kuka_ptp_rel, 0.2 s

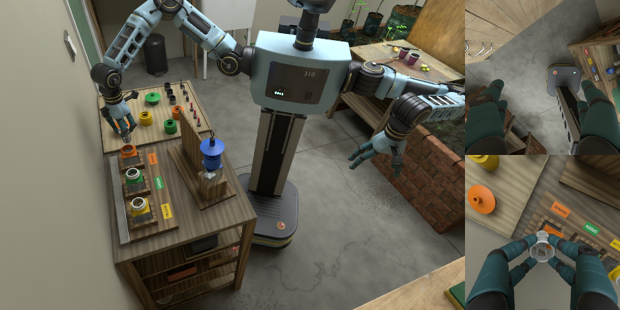R joints 5 131 -43 98 -46 58 94, 313 -581 1004, -1 0 -100, 46 89 0, 14, tips 20 -15 129, 19 15 130, -19 16 130, -19 -16 130. L joints 90 80 -72 133 -78 103 -36, 341 277 1069, 0 0 -100, 0 -100 0, 112, tips 19 66 131, 19 -66 131, -19 -66 131, -19 66 131. Torso joints 719. Base. Camera 984 -88 1708, -67 -9 -74, -19 98 5

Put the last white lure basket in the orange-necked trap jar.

R: PTP_REL {A1 -1.92, A2 -0.76, A3 2.25, A4 -0.73, A5 -0.36, A6 0.05, A7 1.20}
R: GRIP(0.0)
L: PTP_REL {A1 0.01, A2 0.06, A3 0.01, A4 0.05, A5 0.02, A6 -0.01, A7 0.00}
